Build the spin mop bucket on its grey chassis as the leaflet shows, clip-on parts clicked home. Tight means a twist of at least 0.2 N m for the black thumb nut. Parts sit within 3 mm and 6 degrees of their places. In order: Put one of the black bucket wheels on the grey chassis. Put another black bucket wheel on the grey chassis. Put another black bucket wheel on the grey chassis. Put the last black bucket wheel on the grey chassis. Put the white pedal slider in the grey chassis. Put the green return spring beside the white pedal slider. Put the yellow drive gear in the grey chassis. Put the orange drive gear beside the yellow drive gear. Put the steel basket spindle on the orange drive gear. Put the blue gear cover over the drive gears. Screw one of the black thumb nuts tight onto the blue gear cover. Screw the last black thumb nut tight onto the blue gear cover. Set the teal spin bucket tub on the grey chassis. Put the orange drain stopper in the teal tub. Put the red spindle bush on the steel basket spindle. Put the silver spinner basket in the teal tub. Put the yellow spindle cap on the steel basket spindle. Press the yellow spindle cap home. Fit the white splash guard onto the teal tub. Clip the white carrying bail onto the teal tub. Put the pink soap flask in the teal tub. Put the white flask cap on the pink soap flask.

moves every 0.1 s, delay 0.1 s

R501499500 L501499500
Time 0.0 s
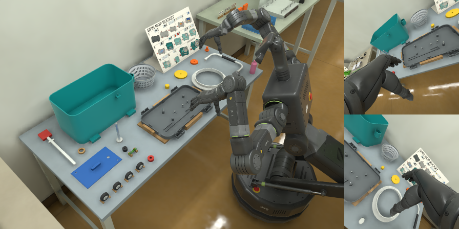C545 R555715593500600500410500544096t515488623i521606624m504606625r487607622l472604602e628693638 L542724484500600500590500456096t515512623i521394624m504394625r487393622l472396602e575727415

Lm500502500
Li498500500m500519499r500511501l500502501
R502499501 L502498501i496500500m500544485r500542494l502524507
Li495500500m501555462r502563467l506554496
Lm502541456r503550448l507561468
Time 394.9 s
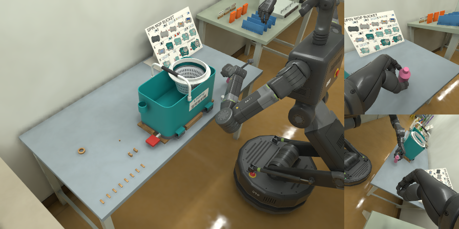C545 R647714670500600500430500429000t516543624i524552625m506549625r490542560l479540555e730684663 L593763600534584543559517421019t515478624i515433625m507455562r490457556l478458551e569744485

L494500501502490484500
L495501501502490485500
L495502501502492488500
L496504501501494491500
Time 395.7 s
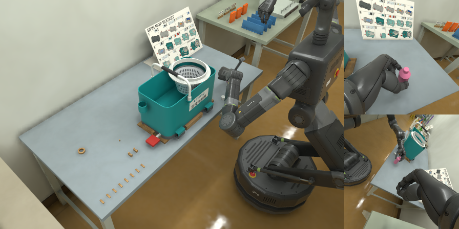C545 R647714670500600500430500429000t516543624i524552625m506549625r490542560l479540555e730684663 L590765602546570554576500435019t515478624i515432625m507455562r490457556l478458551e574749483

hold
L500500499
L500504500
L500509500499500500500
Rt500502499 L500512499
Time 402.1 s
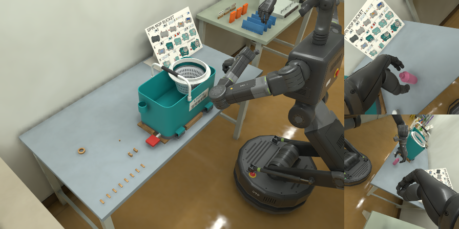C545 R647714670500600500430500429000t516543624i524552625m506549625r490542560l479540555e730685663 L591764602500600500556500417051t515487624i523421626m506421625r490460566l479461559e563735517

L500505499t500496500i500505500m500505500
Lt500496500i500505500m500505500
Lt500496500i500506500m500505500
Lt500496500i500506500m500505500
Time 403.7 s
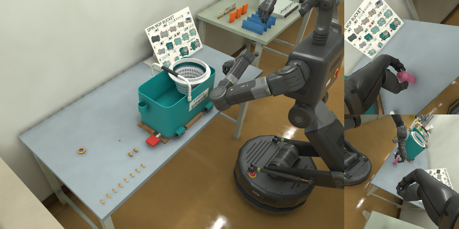C545 R647714670500600500430500429000t516543624i524552625m506549625r490542560l479540555e730685663 L591766602500600500556500417030t515478624i524433625m506433625r490460561l479460555e563736516

L500480499r500499497l500499498
L500464499500499500500e493483512
L501452499500498500500e492477518
L500443499500497500500r499499498l500499498e492473521
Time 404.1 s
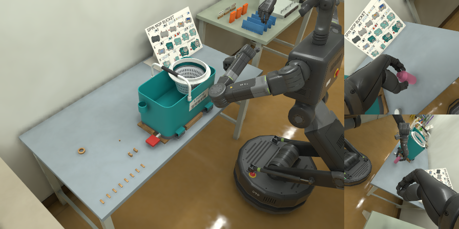C545 R647714670500600500430500429000t516543624i524552625m506549625r490542560l479540555e730685663 L591757602500600501557500418030t515478624i524433625m506433625r491459558l479459553e562733518

L500441498500497500500e491465521
L496441496500497500500e485449514
L492442492500497500500r500498499e482437503
L485445487500496500500e483434490
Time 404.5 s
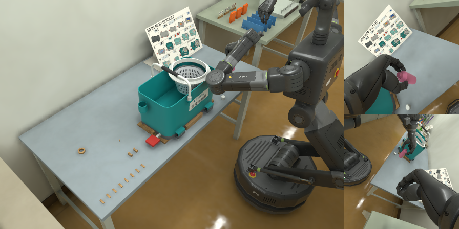C545 R647714670500600500430500429000t516543624i524552625m506549625r490542560l479540555e730684663 L590734602500600501560500420030t515478624i524433625m506433625r490458556l478459551e558718525

L479449482500496500500e486437477
L473454477500497500500e490449468
L468458474500497499500e492467462
L464465471500497499500e495483462
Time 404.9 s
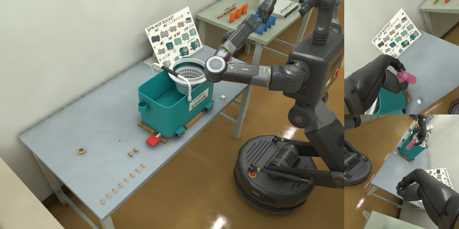C545 R647714670500600500430500429000t516543624i524552625m506549625r490542560l479540555e730685663 L581714594500600501564501423030t515478624i524433625m506433625r490457556l478459551e552693517

L461470469500496500500
L459475467500496501500
L457477466500496500500
L457480465500496500500
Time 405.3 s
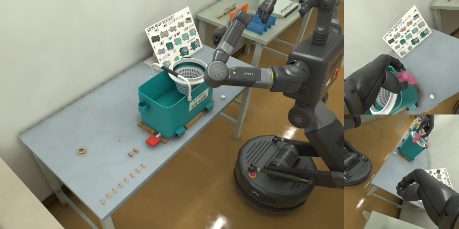C545 R647714670500600500430500429000t516543624i524552625m506549625r490542560l479540555e730685663 L565702582500600501568500427030t515478624i524433625m506433625r490457556l478459551e550688501

L457481465500496500500
L457481465500496501500
L457481465500496501500e506497470
L457481465500496500500e507495471
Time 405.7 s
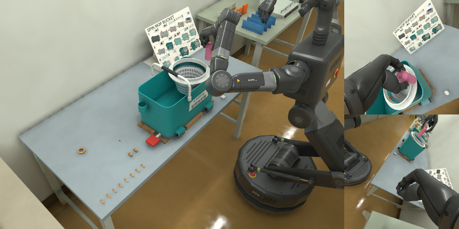C545 R647714670500600500430500429000t516543624i524552625m506549625r490542560l479540555e730685663 L548695568500600501572501431030t515478624i524433625m506433625r490457556l478459551e552688486

L457481465500496500500
L457481465500496500500
L457481466500496501500
L458481466500496501500
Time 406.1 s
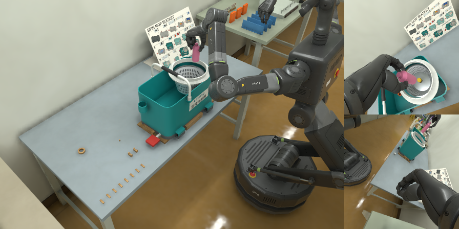C545 R647714670500600500430501429000t516543624i524552625m506549625r490542560l479540555e730684663 L530687554501600501576500435030t515478624i524433625m506433625r490457556l478459551e555687476

L458481466500496501500
L457481465500495500500
L458481466500495501500
L458481466500496501500
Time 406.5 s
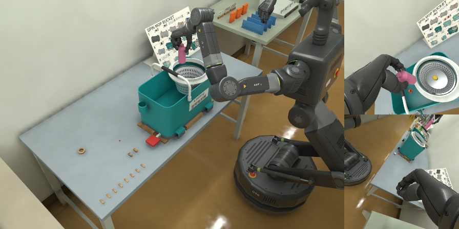C545 R647714670500600500430501429000t516543624i524552625m506549625r490542560l479540555e730685663 L512680540501600501580500440030t515478624i524433625m506433625r490457556l478459551e556685473

L458481466499496501500e500486505
L457481466500496501500
L457481466500496501500
L456485466500496501500t502489498m500506498
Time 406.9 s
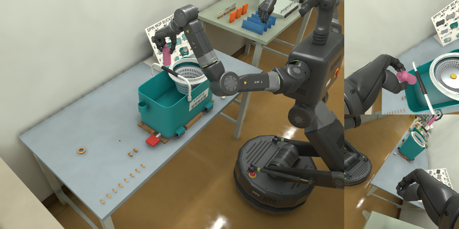C545 R647714670500600500430501429000t516543624i524552625m506549625r490542560l479540555e730684663 L495673526500600501583501444030t515478624i524433625m506433625r490457556l478459551e556680475

L456490466499496501500
L458499467499496501500
L462508470500497501500
L467520473500497501500
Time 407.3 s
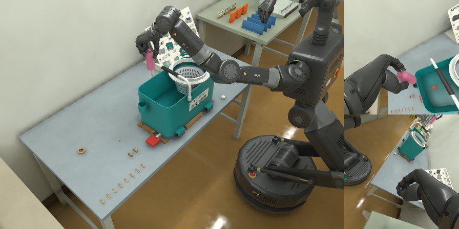C545 R647714670500600500430501429000t516543624i524552625m506549625r490542560l479540555e730684663 L477671512501600501586500448030t516478624i524433625m506433625r490457556l478459551e556671483

Rt500502499 L475535480499496502500
L482547486499496502500
L490554492499496501500
Rt500503499 L497554497500497500500
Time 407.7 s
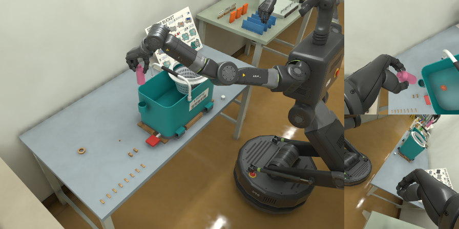C545 R647714670500600500430501429000t516542624i524551625m506549625r490542560l479540555e730684663 L468686504500600501588501452030t516478624i524433625m506433625r490457556l478459551e555674484

L501552500500497500500
L502546500
L502537501501498501500
L502526500
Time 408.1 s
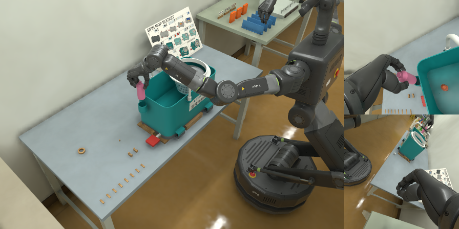C545 R647714670500600500430501429000t516542624i524551625m506549625r490542560l479540555e730684663 L467707504500600500590500455030t516478624i524433625m506433625r490457556l478459551e555690473

L502512500
hold
hold
hold
hold
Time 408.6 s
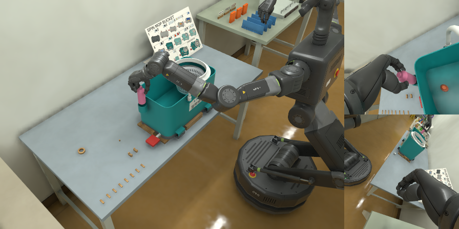C545 R647714670500600500430501429000t516542624i524551625m506549625r490542560l479540555e730684663 L467713504499600501590501456030t516478624i524433625m506433625r490457556l478459551e557694469

Lt500489498m500505498
L502498501
hold
L502499501
hold
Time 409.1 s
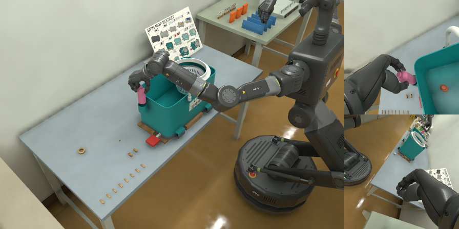C545 R647714670500600500430501429000t516542624i524551625m506549625r490542560l479540555e730684663 L467712504499600501590501456030t516478624i524433625m506433625r490457556l478459551e557694469

hold
L501501500500500499500
L501504500e499498500
L501507500500500499500
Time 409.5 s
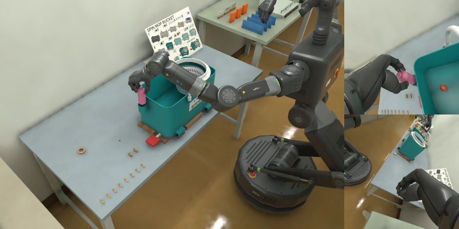C545 R647714670500600500430501429000t516542624i524551625m506549625r490542560l479540555e730684663 L468713504500600501590501456030t515478624i524433625m506433625r490457556l478459551e557694469

L501507499
L501506500
L501505500
L501503500
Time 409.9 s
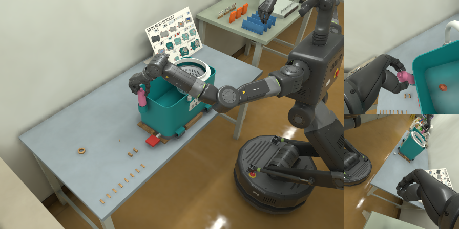C545 R647714670500600500430501429000t516542624i524551625m506549625r490542560l479540555e730685663 L467717504500600501590500456030t515478624i524433625m506433625r490457556l478459551e557695468

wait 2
Rt500504499
hold
L502501500
L502507500
